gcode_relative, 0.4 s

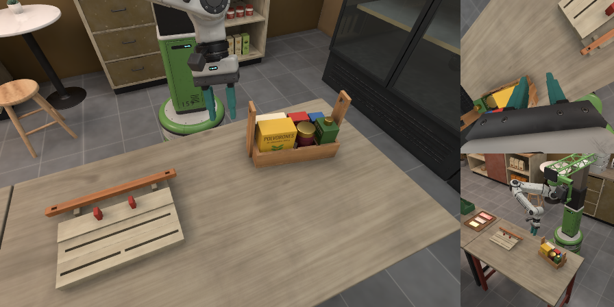R 669 51 208, 34 5 -94, -29 -95 -15, 37. Base. Camera 1107 -31 571, -64 15 -75, 23 97 -1

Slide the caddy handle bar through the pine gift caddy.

G91 G1 X1.4 Y-38.2 Z-19.2 A-0.2 B0.0 C-16.2 S37.5
